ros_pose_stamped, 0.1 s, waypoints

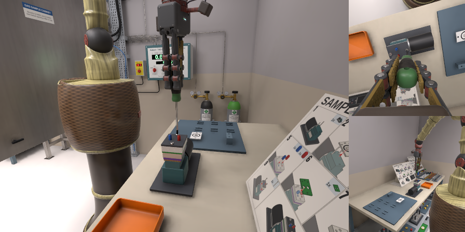R 415 -422 295, -1 1 -100, 41 91 1, 30. Camera 426 -908 336, -4 96 -28, 100 3 -3
pose: {position: {x: 0.4151, y: -0.4223, z: 0.2954}, orientation: {x: -0.210, y: -0.978, z: -0.005, w: 0.005}}
gripper: {position: 0.0303}

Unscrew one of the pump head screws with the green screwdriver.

pose: {position: {x: 0.4147, y: -0.4216, z: 0.2920}, orientation: {x: -0.107, y: -0.994, z: -0.005, w: 0.002}}
gripper: {position: 0.0001}
